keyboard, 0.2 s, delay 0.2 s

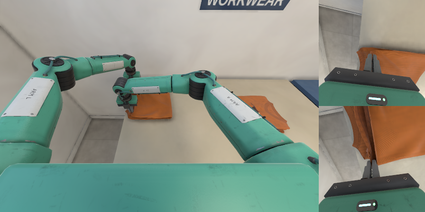R -184 572 397, 1 100 0, 100 -1 2, 3. L -192 570 625, 1 100 0, 100 -1 0, 3. Base. Head 0 53. Camera 661, 0 80 60, 100 0 0

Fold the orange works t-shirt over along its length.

R> a5 f13 s1 x2 L> a5 f14 s1 x1
